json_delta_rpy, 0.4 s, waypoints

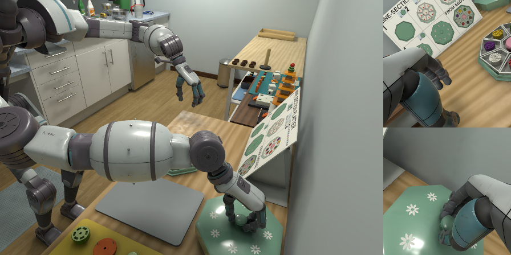R 1057 -126 69, -1 0 -100, 100 0 -1, 22, tips 21 36 153, 34 77 155, 9 79 155. L 678 357 135, -1 0 -100, -98 17 1, 59, tips 21 -18 153, 33 -98 154, 9 -98 154. Base. Camera 1072 -577 647, -31 78 -55, 92 39 5

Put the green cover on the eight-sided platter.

{"right": {"position": {"x": -53.9, "y": 4.7, "z": 51.7}, "rotation": {"roll": 0.0, "pitch": -0.2, "yaw": -0.6}, "grip": 0.02, "thumb": {"thumb_x": 3.0, "thumb_y": 26.7, "thumb_z": -8.9}, "index": {"index_x": -2.1, "index_y": -14.8, "index_z": -4.8}, "middle": {"middle_x": -0.6, "middle_y": -13.3, "middle_z": -5.3}}, "left": {"position": {"x": -1.0, "y": 0.2, "z": 1.3}, "rotation": {"roll": 0.1, "pitch": -0.1, "yaw": 0.0}, "thumb": {"thumb_x": 0.1, "thumb_y": 0.3, "thumb_z": 0.0}, "index": {"index_x": 0.0, "index_y": -0.2, "index_z": 0.0}, "middle": {"middle_x": 0.0, "middle_y": -0.1, "middle_z": 0.0}}, "base": {"forward": 0.3, "left": 0.0, "turn_left": 0.0}}
